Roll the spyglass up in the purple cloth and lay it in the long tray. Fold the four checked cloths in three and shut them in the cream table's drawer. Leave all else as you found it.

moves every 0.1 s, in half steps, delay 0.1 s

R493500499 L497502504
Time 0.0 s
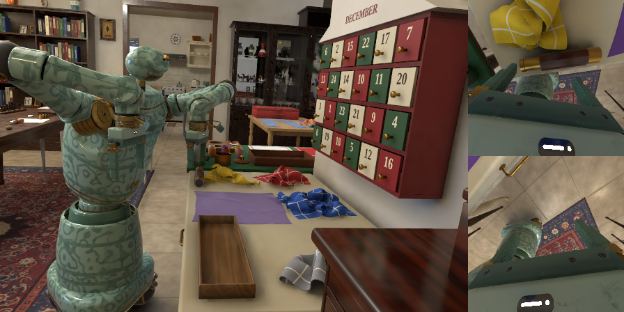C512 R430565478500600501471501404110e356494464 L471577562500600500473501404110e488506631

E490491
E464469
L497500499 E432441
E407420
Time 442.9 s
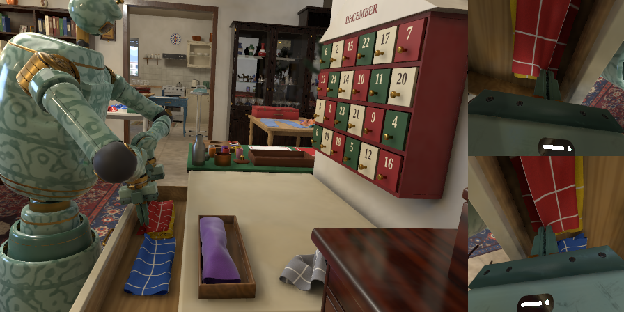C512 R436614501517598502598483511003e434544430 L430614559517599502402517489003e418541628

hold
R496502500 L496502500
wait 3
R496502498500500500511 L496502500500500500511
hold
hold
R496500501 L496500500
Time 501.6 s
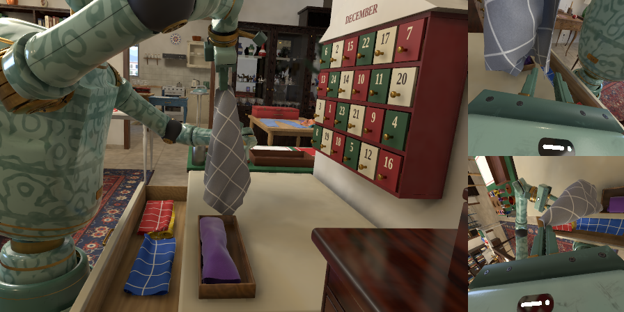C512 R494502472502581559516558420004e469470371 L490562491459527413410500543032e441546564

L485508474
L487506478
L488506484
L491504491
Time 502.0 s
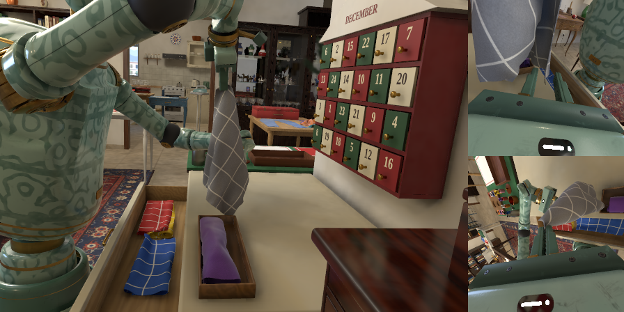C512 R494502472502581559516558420004e469470371 L487564486459527413410500543032e439550561

L493502495
hold
hold
hold
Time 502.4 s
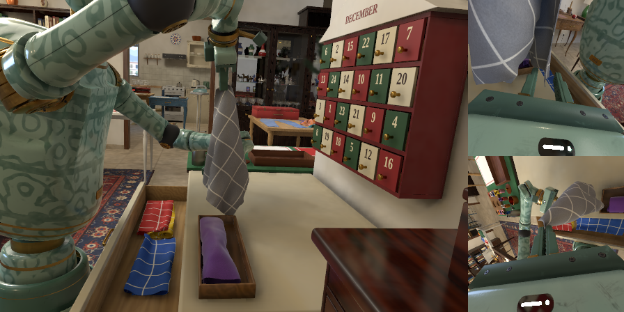C512 R494502472502581559516558420004e469470371 L487564485459527413410500543032e439550561

hold
hold
hold
hold
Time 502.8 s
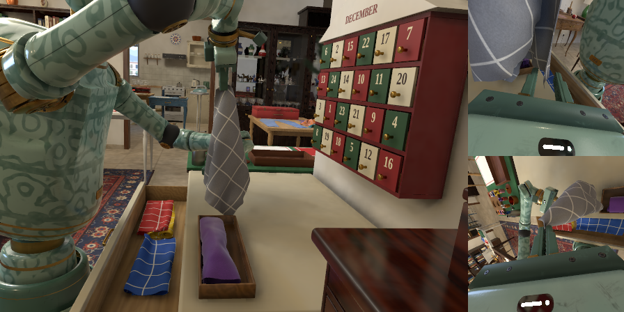C512 R494502472502581559516558420004e469470371 L487564485459527413410500543032e439550561

hold
hold
hold
hold
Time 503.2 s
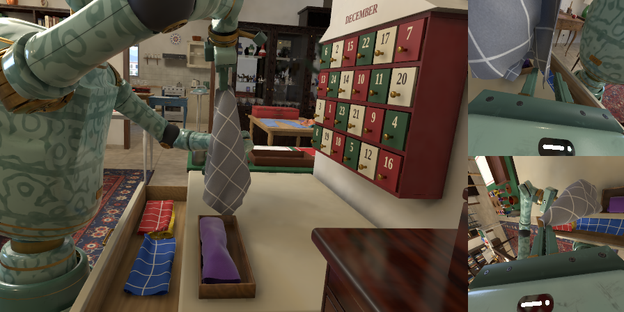C512 R494502472502581559516558420004e469470371 L487564485459527413410500543032e439550561

hold
hold
hold
hold
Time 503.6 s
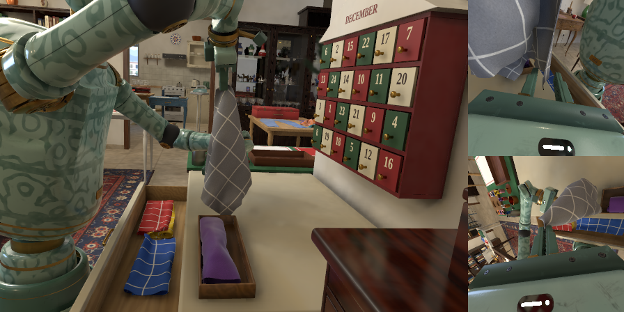C512 R494502472502581559516558420004e469470371 L487564485459527413410500543032e439550561

hold
L496500499500500500468
hold
hold
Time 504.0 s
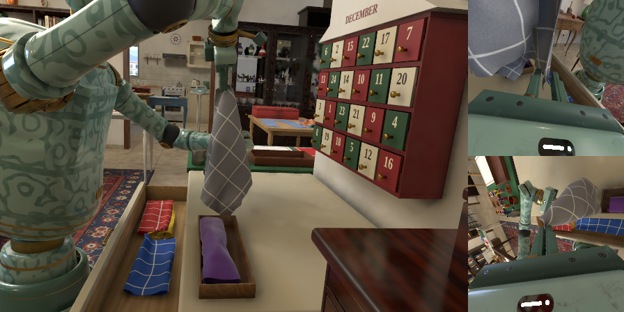C512 R494502472502581559516558420004e469470371 L487564485459527413410500543002e439550561

hold
hold
hold
hold
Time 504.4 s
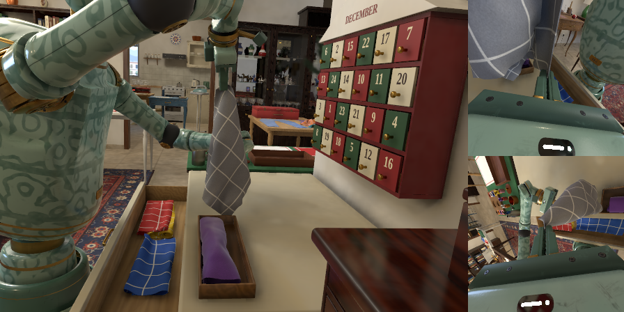C512 R494502472502581559516558420004e469470371 L487564485459527413410500543002e439550561

hold
hold
hold
hold
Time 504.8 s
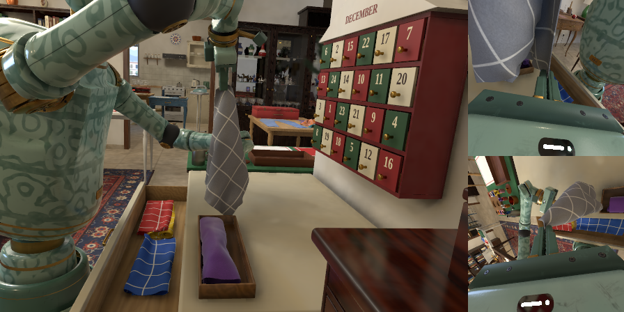C512 R494502472502581559516558420004e469470371 L487564485459527413410500543002e439550561

hold
hold
hold
hold
hold
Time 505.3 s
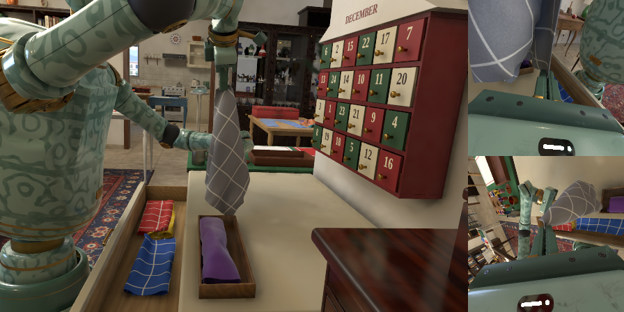C512 R494502472502581559516558420004e469470371 L487564485459527413410500543002e439550561

hold
hold
hold
hold
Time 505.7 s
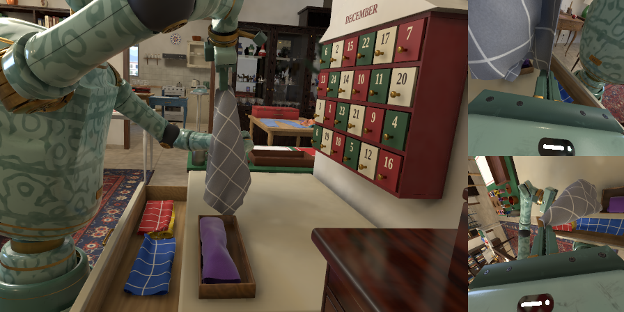C512 R494502472502581559516558420004e469470371 L487564485459527413410500543002e439550561

hold
hold
hold
hold
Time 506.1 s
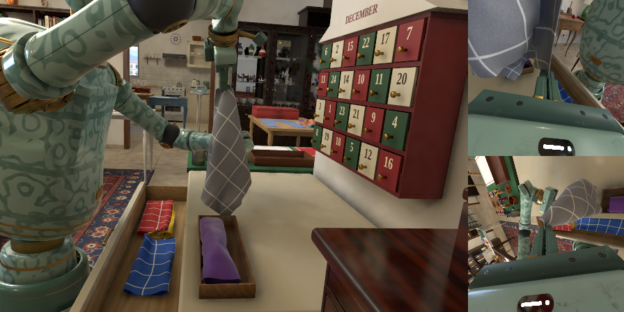C512 R494502472502581559516558420004e469470371 L487564485459527413410500543002e439550561

hold
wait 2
R496502499 L495500505502498498500
R496504499 L495500511506496497500
R496508499502500500500 L495498524513492494500
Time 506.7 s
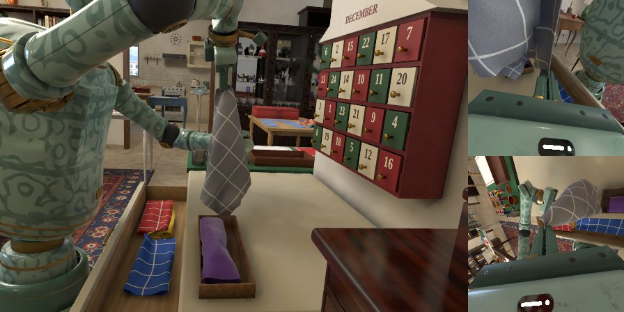C512 R494502472502581559516558420004e469470371 L487564486460529413409500542002e438549562

R494510497 L494496533519488492500
R494512497502500500500 L493492539521486491500
R494512497504500501500 L493490539523486491500
R496512498 L495490540523486491500
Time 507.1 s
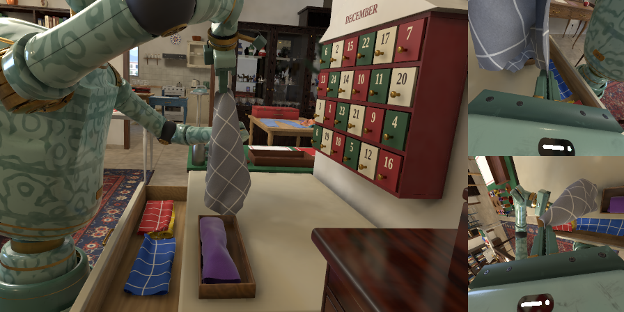C512 R493504472501580560516559421004e469472369 L486563493469543415406500534002e434546571

R496512498502500500500 L495490540523486491500
R494514497502500500500 L493488539523486491500
R494514499 L493486539523486491500
R494512497502500500500 L493484539523486493500
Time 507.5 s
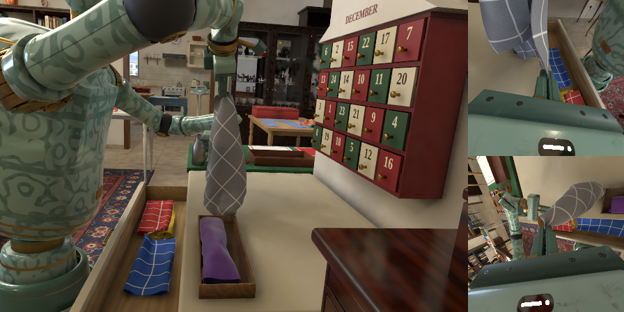C512 R493506471501579562515561422004e469474368 L486560500480557420403501526002e430541577

R494514497 L493482541525488493500
R494514497502500500500 L491480539525488493500
R494514499 L491480539525488493500
R494514499502500498500 L491478541525488495500
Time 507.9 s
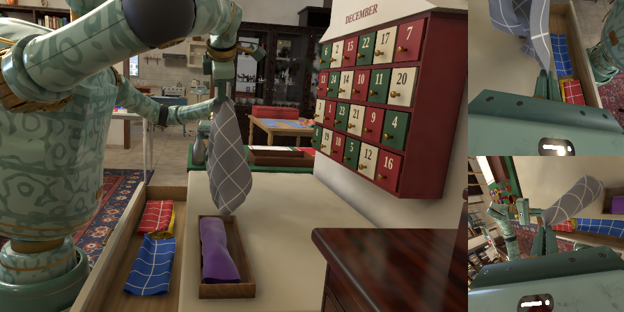C512 R493509471501578563515562423004e470476367 L485556510492572432401503516002e426532585

R494514499502500498500 L491476539527488495500
R492514499502500500500 L491474535527488493500
R494514497502500500500 L494472533525488493500
R494514497502500500500 L494470529525488495500
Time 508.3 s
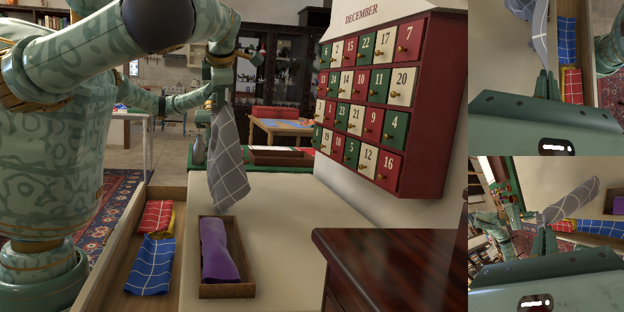C512 R492512471501577564515563424004e470478365 L484551518501584446400506508002e424523589

R492514499502500500500 L494470528527488495500
R492514499502500500500 L493470523527490495500
R492514499502500500500 L493468521527490497500
R492512499502500500500 L493466519527492497500
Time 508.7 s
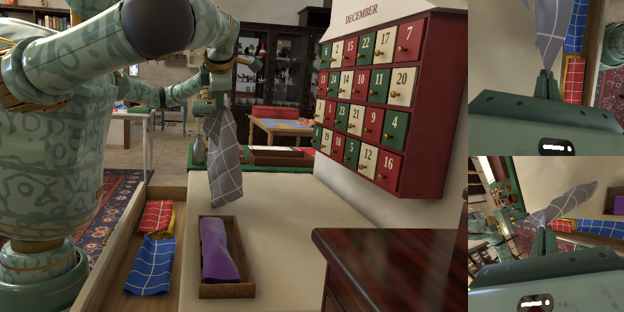C512 R491515470501576565515564425004e470480365 L483545523507592461400508501002e425517590

R492512499502500500500 L493464519529492498500
R492514499502500500500 L493462519528492500500
R490514499502500500500 L494460517528490500500
R490514499 L494458515529490498500
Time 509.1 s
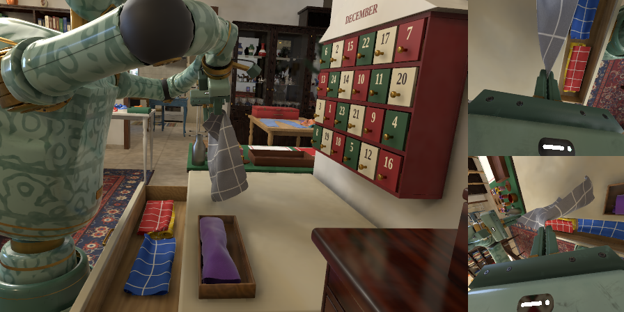C512 R490518470500575566515565426004e470482363 L482536528510598483401510496002e430505589

R490512501502500500500 L494456515529492498500
R490512501 L494456513526492499500
R492512499502500500500 L495458509524492499500
R492510499 L495468505518494498500
